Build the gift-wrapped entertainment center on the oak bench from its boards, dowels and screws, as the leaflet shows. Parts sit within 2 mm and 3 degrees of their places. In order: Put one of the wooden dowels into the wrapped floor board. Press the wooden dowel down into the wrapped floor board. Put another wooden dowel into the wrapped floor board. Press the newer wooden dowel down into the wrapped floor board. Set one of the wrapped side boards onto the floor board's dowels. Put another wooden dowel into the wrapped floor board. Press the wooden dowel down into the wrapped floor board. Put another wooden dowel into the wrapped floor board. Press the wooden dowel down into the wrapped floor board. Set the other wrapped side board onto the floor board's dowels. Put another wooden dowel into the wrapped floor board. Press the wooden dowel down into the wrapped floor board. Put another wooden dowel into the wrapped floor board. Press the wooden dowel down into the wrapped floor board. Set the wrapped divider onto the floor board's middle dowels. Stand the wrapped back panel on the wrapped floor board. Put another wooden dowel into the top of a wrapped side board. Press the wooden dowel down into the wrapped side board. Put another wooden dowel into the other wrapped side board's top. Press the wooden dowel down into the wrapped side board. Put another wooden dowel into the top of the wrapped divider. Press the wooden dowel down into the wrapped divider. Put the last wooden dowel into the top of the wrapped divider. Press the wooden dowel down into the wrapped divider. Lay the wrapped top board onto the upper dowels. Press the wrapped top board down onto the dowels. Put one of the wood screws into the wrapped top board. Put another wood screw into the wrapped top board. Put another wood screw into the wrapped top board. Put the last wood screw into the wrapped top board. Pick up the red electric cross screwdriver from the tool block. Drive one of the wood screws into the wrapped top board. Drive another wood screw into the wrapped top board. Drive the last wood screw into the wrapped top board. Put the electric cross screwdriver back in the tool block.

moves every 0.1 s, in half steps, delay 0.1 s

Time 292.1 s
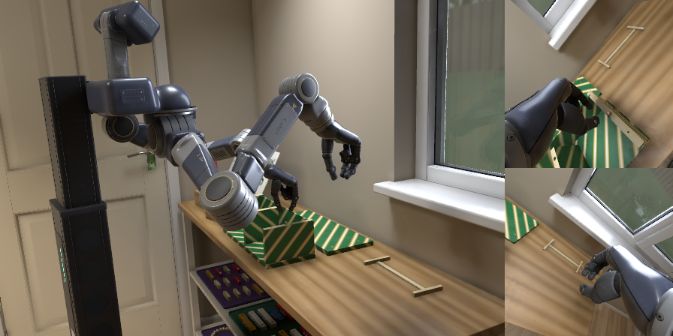C511 R549554518500600500592500540014t515532625i523561626m506561626r490540566l478539560e485551463 L519593589500600500400500494007t516469625i515438625m506457574r490460566l478461559e445562648

L449496586e429518556
L448494584500500500500e424516553
L447494587e420516546
L445494589e417514540
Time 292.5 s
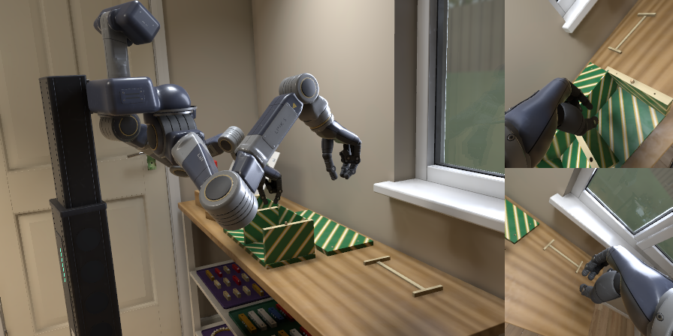C511 R550554518500600500592500540014t515532625i523561626m506561626r490540566l478539560e485551463 L508592609501600500400501493006t515469625i515438625m506457574r490460566l478461559e429567661

L445496587e416512534
L447498587e414510529
L447500587e412508521
L447500587e413506515
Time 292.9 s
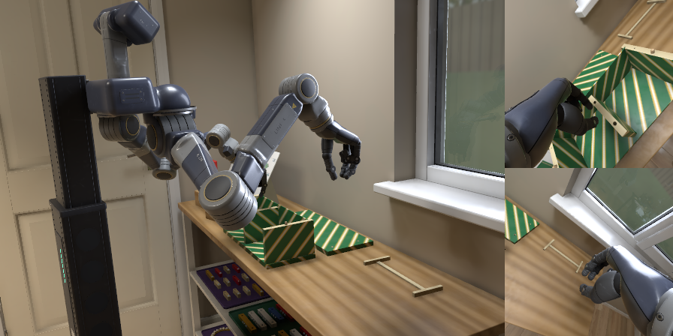C511 R549554518500600500592500540014t515532625i523561626m506561626r490540566l478539560e485552463 L496591628501600500400501493006t515469625i515438625m506457574r490460566l478461559e410570669

L447500587e416504510
L447504589e418504503
L449506588e421502498
L449508588500500500500e426500493
